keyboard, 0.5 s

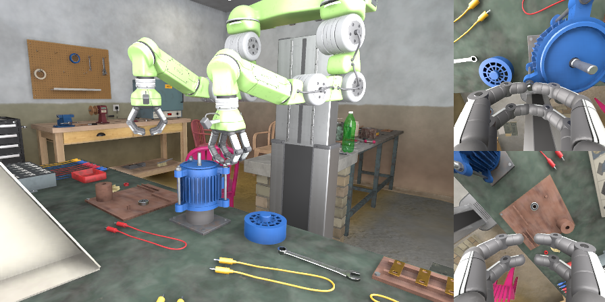R -258 125 951, -2 100 8, -96 0 -28, 14, tips 19 -15 131, 18 15 130, -18 15 130, -18 -15 131. L 10 181 785, 6 100 6, -70 0 71, 6, tips 19 11 131, 18 -11 131, -18 -6 129, -18 6 129. Base. Camera 356, 0 18 98, 100 -1 0

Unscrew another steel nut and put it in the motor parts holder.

L> a2 r3 w2 q9 x6
